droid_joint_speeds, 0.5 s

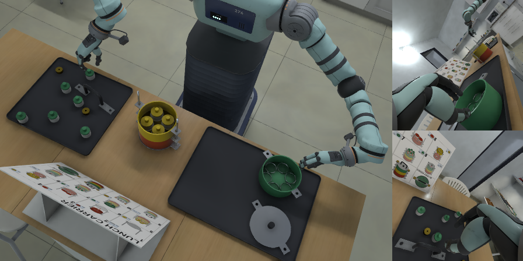R joints 119 89 -92 118 -139 99 -121, 547 -317 218, 1 0 -100, 83 -56 1, 17, tips 13 19 105, 13 60 106, 6 37 62. L joints 19 60 21 79 147 -96 -41, 507 441 91, 27 -43 -86, -46 73 -51, 27, tips 13 -20 104, 18 -59 105, 4 -59 105. Torso joints 136. Base. Camera 1118 222 1125, -48 -13 -87, -40 91 8

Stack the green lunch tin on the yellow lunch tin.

[-0.26, 0.29, -0.04, -0.27, 0.04, -0.32, -0.08, 0.78, 0.000, 0.000, 0.000, 0.000, 0.000, 0.000, 0.000, 0.000, 0.000, 0.00, 0.00, 0.00, 0.00, 0.00, 0.00, 0.00, 0.67, 0.000, 0.000, 0.000, 0.000, 0.000, 0.000, 0.000, 0.000, 0.000, 0.000, 0.000, 0.000, 0.000]
